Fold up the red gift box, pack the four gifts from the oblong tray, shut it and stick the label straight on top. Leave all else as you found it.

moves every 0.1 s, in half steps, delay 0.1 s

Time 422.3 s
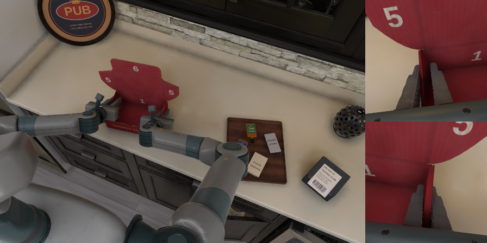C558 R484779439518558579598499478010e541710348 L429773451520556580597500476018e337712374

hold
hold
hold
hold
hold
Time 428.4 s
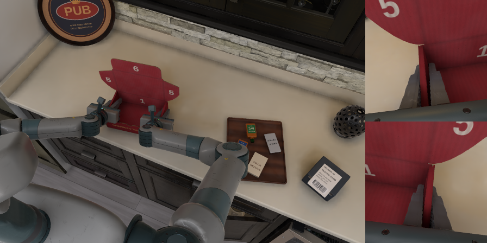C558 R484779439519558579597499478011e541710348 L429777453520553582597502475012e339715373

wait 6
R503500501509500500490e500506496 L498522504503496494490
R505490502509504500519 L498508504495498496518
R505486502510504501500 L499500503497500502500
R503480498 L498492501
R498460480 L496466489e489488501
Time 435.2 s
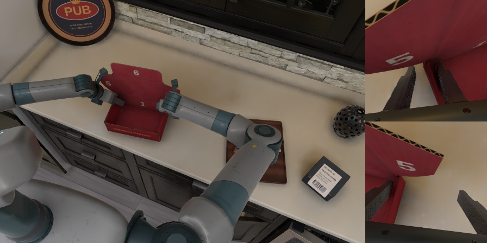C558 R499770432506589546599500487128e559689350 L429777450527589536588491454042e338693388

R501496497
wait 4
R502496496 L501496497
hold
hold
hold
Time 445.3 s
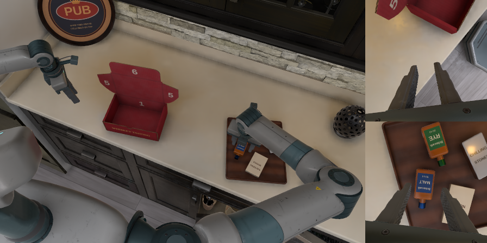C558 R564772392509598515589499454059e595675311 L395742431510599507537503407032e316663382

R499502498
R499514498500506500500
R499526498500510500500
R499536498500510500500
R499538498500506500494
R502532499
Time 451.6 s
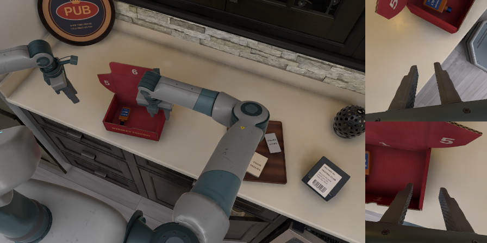C558 R484755416504598517597500477058e552676359 L395742431510599507537502407032e316663382

R660510490500490500500e598488426
R658510491500490500500e590488424
R661510492500490500500e581488424
R659508493499492498500e570488428
R659508493499492498500e562488431
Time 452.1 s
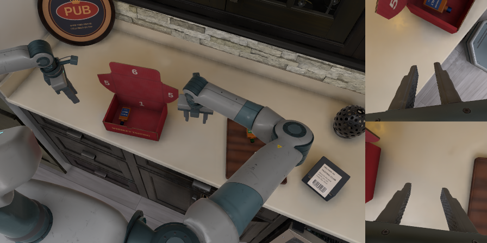C558 R520757414503598517599500485059e576673341 L395743431510599507537502407032e316663382

R658510491500492500500e553490435
R659510493500490500500e547494437
R656514492500490500500e537496447
R643532493502490499500e525508458
R623550495502492499500e512518473
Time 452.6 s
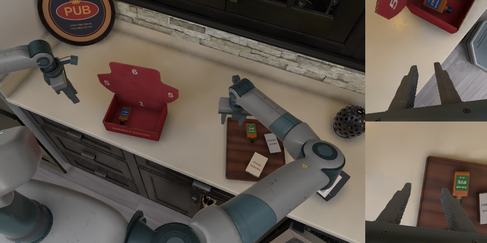C558 R556760412501599516600500492059e588671326 L395742431510599507537503407032e316663382

R592560496502494499500
R564556496501494497500
R533536497
R512516498
hold
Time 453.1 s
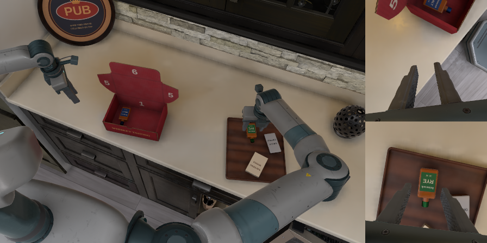C558 R576772412501599517600500498059e590675321 L395742431510599507537503407032e316663382

hold
R497512499500498500500
R497526499500496500500
R497536499500496500500
R499538498500498500494
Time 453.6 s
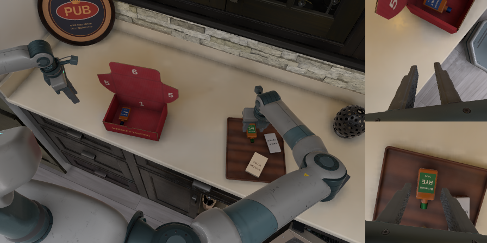C558 R576774412501599517600499499059e589677322 L395742431510599507537503407032e316663382

R499530498
R499524498500500500494
R499514498
R501506497500500500494
R501500497
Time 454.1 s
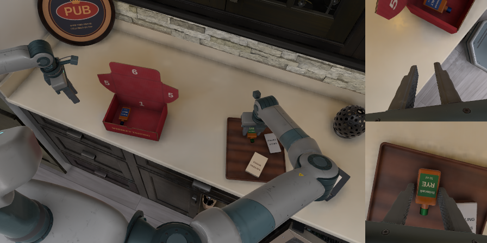C558 R576781412500599517600500500047e587681323 L395742431510599507537503407032e316663382

R501500497502500499494
hold
hold
R499500498500500500500
R499496498
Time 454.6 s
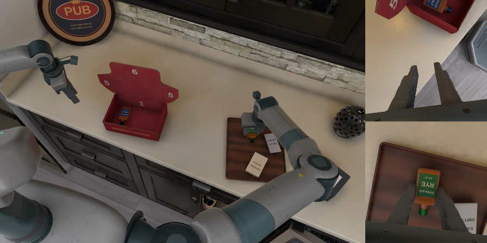C558 R576782412501598517600499500041e587681323 L395742431510599507537503407032e316663382

R499474498
R496448498e510470501
R477416499500502500500
R448400497500504500500
R412400499500508500500
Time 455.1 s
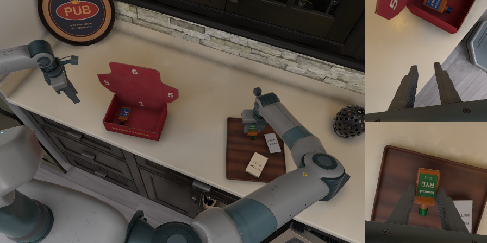C558 R575774412501598517600499499041e589676322 L395743431510599507537502407032e316664382

R385412500500510500500
R360440501498510501500e473484550
R347466502498510501500e461496561
R341484503498510501500e450506570
R340490501501510502500e441512575
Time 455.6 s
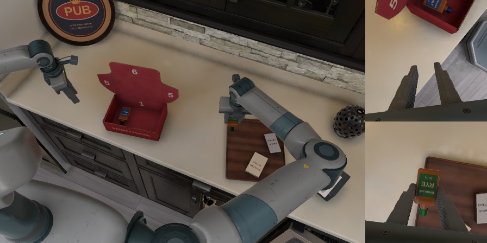C558 R549757413502598517600499492041e587670328 L395742431510599507537503407032e316663382

R340490501501510502500e433514577
R339490499501510502500e423516580
R341490500498510501500e413518581
R342492502500512500500e404518582
R342492504501512502500e396518580
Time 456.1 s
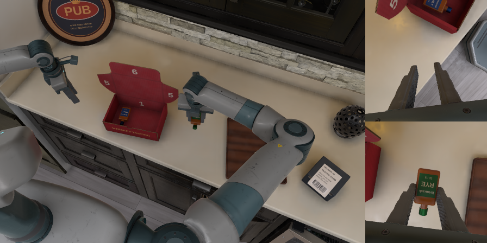C558 R513756414504599517599499484041e572673345 L395742431510599507537503407032e316663382

R342494509501510502500e384516579
R346496525501506502500
R352498542
R356502558
R362508564e350510555
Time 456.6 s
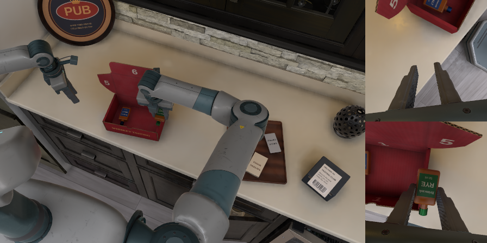C558 R477755418505599516597499477041e546676363 L395743431510599507537503407032e316663382

R384536559
R413568545503500501500
R452600525
R484616509
R503606501e464556486
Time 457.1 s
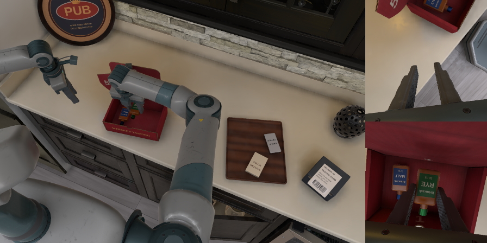C558 R452766431505599516597499477041e517683370 L394743431510599507537502407032e316663382

R508582498
R505544497
R502518496
R503502498
hold
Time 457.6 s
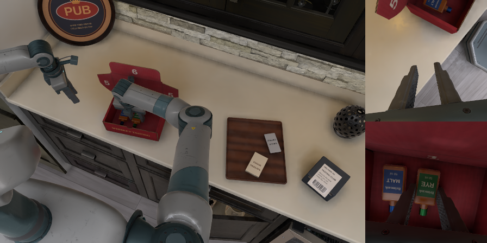C558 R452782431504599517597500477041e513692367 L395742431510599507537503407032e316663382

hold
R503500498500500500510
R503492498
R503464498
R502428496
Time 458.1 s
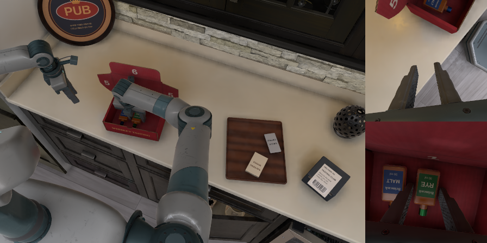C558 R452782431504599516597500477051e512692367 L395743431510599507537502407032e316663382

R503388494
R510370485e536430519
R548386466
R590420444
R628456430
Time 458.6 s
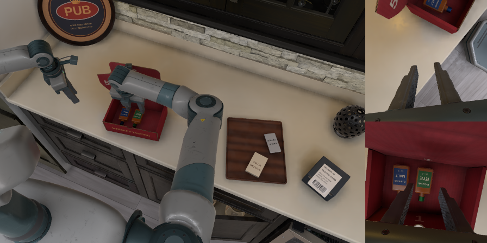C558 R454760429504598517597500477051e522680370 L395743431510599507537502407032e316663382

R648478428e643484449
R654492436497498499500e639488437
R658500445497494499504e633486430
R660506458497490499500e624488423
R662508470499488498500e617486418
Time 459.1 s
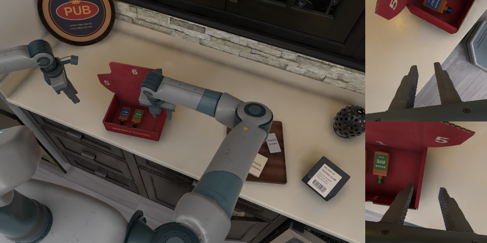C558 R486755415504598517598500479055e554676358 L395742431510599507537502407032e316663382

R664508476500486500500e606486415
R665508478500486500500e598482413
R664506476500486500500
R664506476500486500500
R662506477499486498500
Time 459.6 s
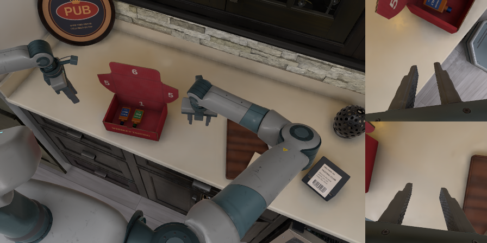C558 R523757410502598517599500489055e579672338 L395742431510599507537502407032e316663382

R661508480499486498500
R661508480499486498500e548486427
R660508478500484500500e542482432
R662508477500484500500
R660512478500484500500
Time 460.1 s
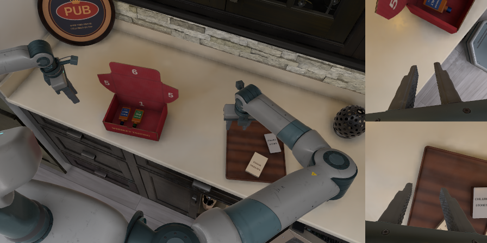C558 R560759405500599517600500501055e593669319 L395742431510599507537502407032e316664382

R648528481502486499500
R628548483502488499500
R598560486501490497500
R566558490501492497500
R532538496501494497500
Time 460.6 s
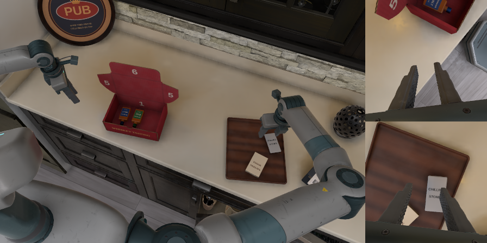C558 R592767401498599517599500512055e597671309 L395742431510599507537503407032e316664382

R512516498
hold
hold
R498512497
R501528497e489512518
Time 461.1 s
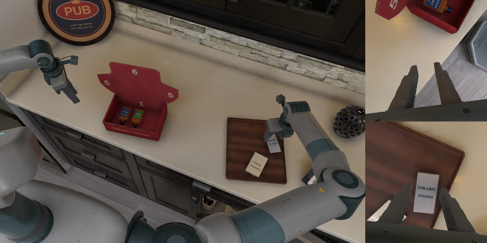C558 R596772401498599517599499514055e596674310 L395742431510599507537503407032e316664382

R501540497
R500538500
R499532498
R499522498500500500496
R499512498
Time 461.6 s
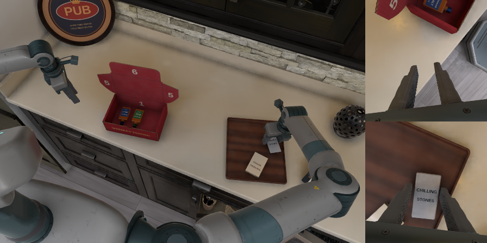C558 R596780401498599517599499514055e594677312 L395742431510599507537503407032e316663382

R499506498
hold
hold
R498498497500500500496
hold
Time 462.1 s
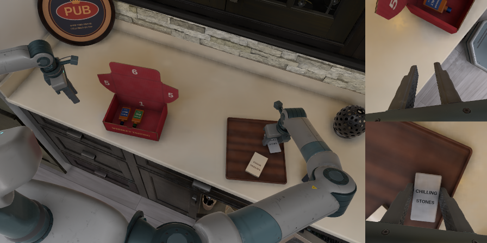C558 R596782401498599517599499514051e594678312 L395742431510599507537503407032e316663382

R498498497500500500496
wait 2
R499496498
R499490498
R499468498
R493442499
R471414502500504500500
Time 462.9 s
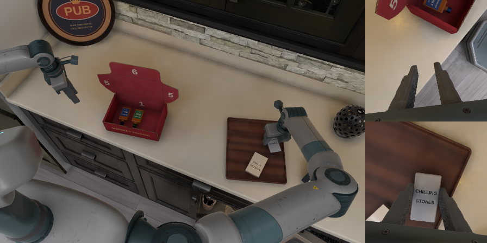C558 R596779401498599517599499514048e594677312 L395742431510599507537503407032e316663382

R441396506500508500500e513452495
R405398510500512500500e507454508
R376414513500514500500e497466523
R352444515500514500500e483484544
R341470516498514501500e472500560
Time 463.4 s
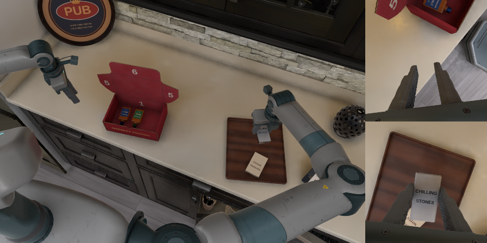C558 R578759403500598517600499507048e597668311 L395742431510599507537503407032e316663382

R337488516499514503500e462508572
R335492517499516503500e455512578
R335492517501516502500e445514586
R336490515500514500500e437518588
R336492515500514500500e428520591
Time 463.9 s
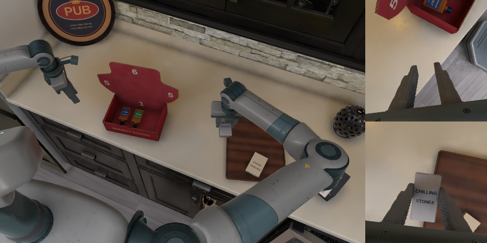C558 R541756408502599517600499495048e589669326 L395742431510599507537503407032e316664382

R336492515501514502500e418518595
R335492517501514502500
R337492516501514502500
R338492518500516500500
R341494523500516500500e377518588
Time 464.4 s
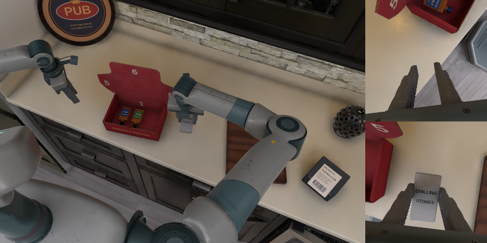C558 R504755412504599517599499483048e570673347 L395743431510599507537503407032e316663382

R346496541e366512585
R357506560501506502500e361510576
R382532567e370524558
R413566561
R452600536
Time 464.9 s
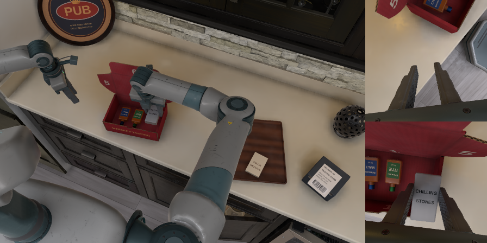C558 R471759424505599516597499476048e540677365 L394743431510599507537502407032e316663382

R484618516
R503608501
R507584496
R507548496
hold
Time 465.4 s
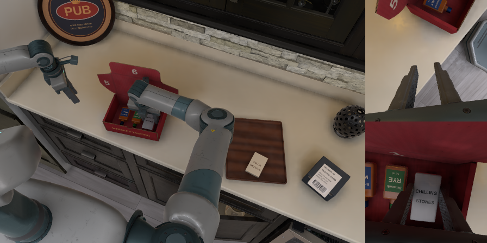C558 R467781428504599516597500477048e528690365 L395742431510599507537503407032e316663382

hold
hold
hold
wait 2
R501498497500500500510
R501492497
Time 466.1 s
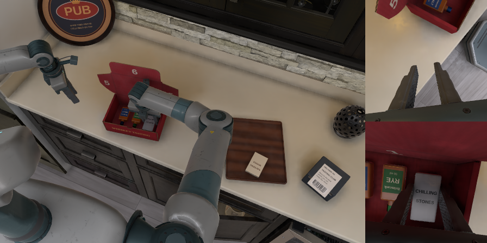C558 R467783428504599517597500477048e528692364 L395743431510599507537502407032e316664382

R501462497e503476510
R502426496e516458512
R503384494e526432517
R512366481
R546384456
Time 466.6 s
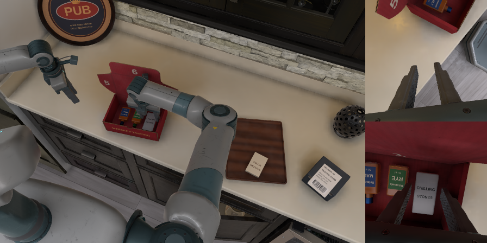C558 R467772427504598517597500477058e531685366 L395743431510599507537502407032e316663382

R589422426
R625462413500502500500e630478442
R646486413500506500518e633488427
R653502421497510499500e627494416
R656510426497514499500e621494409
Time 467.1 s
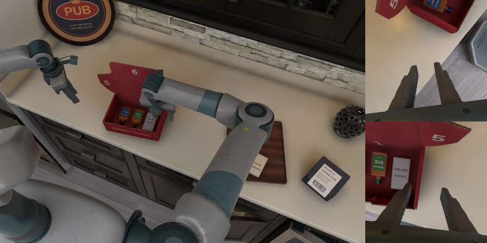C558 R487755414505598518597500476069e555676357 L395742431510599507537502407032e316663382

R656510430497514499500e612494402
R656510430497514499500e607488396
R655510433498514501500e600486388
R655510433500514500500e588484388
R657510432500514500500e579484384
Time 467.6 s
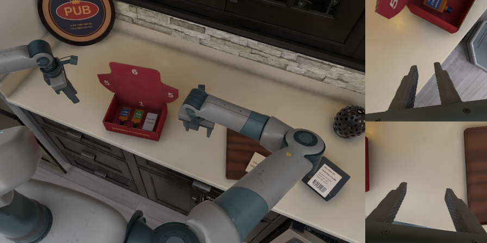C558 R522757398506598516594500466076e582673334 L395743431510599507537502407032e316663382

R657510432499514498500e571482382
R655510433499514498500e562480382
R651512433499514498500e552480385
R640528439500514500500e538490400
R625548445500514500500e525500419
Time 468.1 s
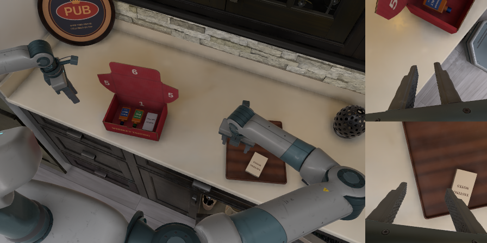C558 R557760384508598515589500455076e599669306 L395742431510599507537503407032e316663382

R595562458500512500500
R566560470499508498500
R533540486
R513516495501502497500
R501502497
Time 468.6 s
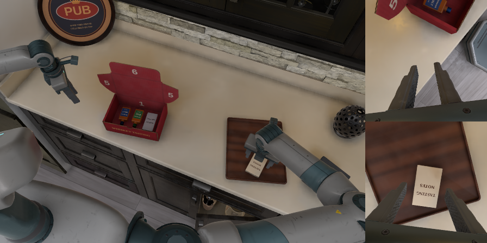C558 R578772375509599514586500449076e602670293 L395742431510599507537503407032e316663382

hold
hold
hold
hold
hold
R500512500
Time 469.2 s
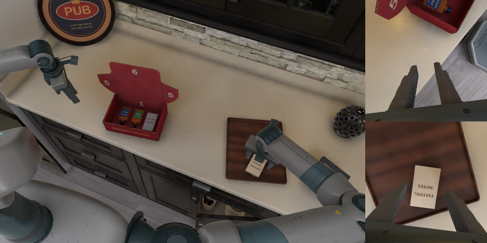C558 R578772375510598515585499448076e602671293 L395742431510599507537503407032e316663382

R500526500
R499538498
R499538498500500500496
R499532498
R499524498500500500496
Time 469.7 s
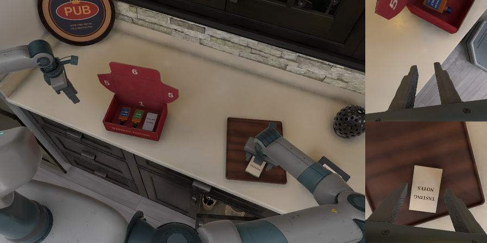C558 R578778375510598514585499448072e601673295 L395742431510599507537503407032e316663382

R499514498
R499508498500500500496
hold
R499498498500500500496
hold
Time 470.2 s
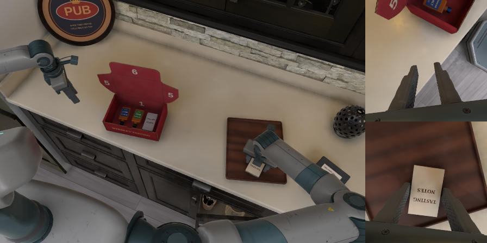C558 R578782375510599514586499448064e600675296 L395742431510599507537503407032e316663382

R499498498502500499496
hold
R499498498500500500496
hold
hold
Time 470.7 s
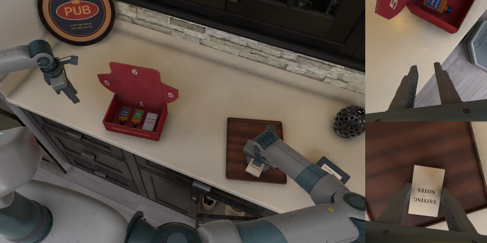C558 R578782375510598514585499448057e600675295 L395742431510599507537503407032e316663382

R499472498
R496442500
R473408509500496500500e508462502
R443394521500492500500e503462521
R408400536500488500500e491472553
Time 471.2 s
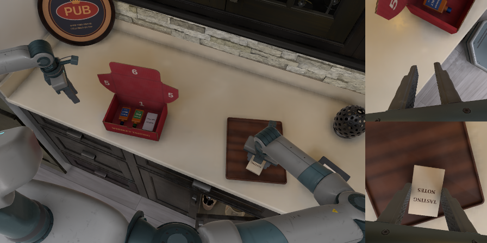C558 R577773376509598515586499449057e602672294 L395742431510599507537503407032e316663382

R378418548500488500500e480484578
R358446557500486500500
R348470561500486500500
R344488561498486501500
R342492562500486500500e424520630
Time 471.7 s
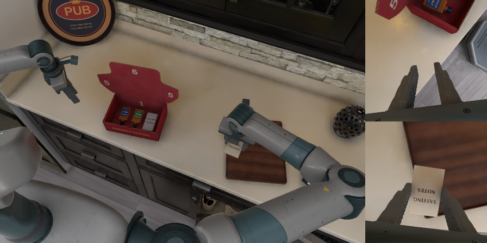C558 R550757387508598516590499457057e596669312 L395742431510599507537503407032e316663382

R342492562501486502500
R345492563501486502500
R345492563501486502500
R344492561501486502500e387514612
R342492562503486501500e379506607
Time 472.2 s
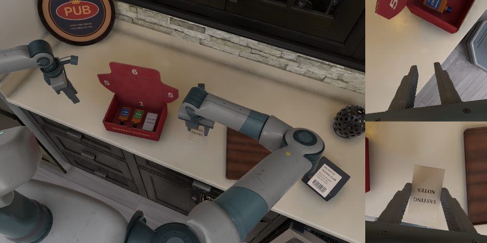C558 R515756402506599516595499467057e577674340 L395742431510599507537503407032e316663382

R345490563502486499500
R345494563500488500500
R345496563501492502500
R346500562e350514569
R348504561e344506561
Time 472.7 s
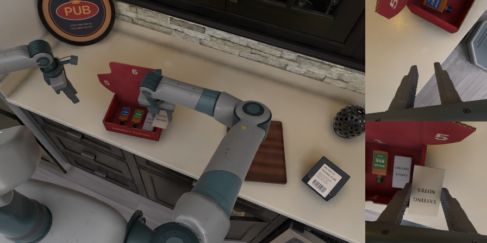C558 R479755417505599516597499477057e547676362 L395743431510599507537502407032e316663382

R348510561
R358524557
R402564537
R453602518
R492608502e459560484
